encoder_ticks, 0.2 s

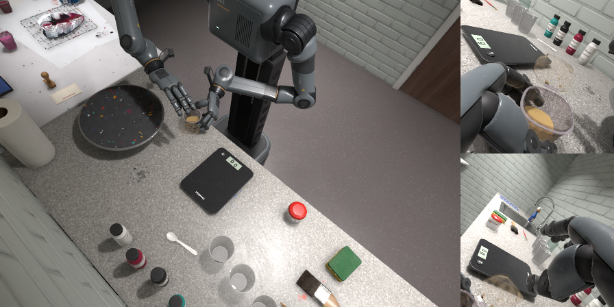R joints 111 59 -116 110 -131 -20 -127, 465 68 160, 10 53 -84, 16 82 54, 69, tips 16 40 123, 31 122 115, 6 128 119, -20 125 113. L joints -14 24 -59 121 -66 -79 154, 412 70 34, 82 -33 -47, -38 -93 1, 48, tips 16 -13 123, 26 -77 124, 6 -78 124, -13 -42 57. Torso joints 701. Camera 877 575 928, -44 -29 -85, -67 74 9
3316,2714,724,3301,558,1815,603,69,16,40,123,31,122,115,6,128,119,-20,125,113,1885,2321,1374,3427,1295,1153,3800,48,16,-13,123,26,-77,124,6,-78,124,-13,-42,57,701

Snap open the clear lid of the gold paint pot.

3323,2713,720,3303,555,1813,610,69,16,39,124,31,123,115,6,128,119,-19,125,113,1885,2320,1374,3430,1296,1152,3798,33,19,-42,117,25,-62,121,6,-63,120,-13,-41,58,700
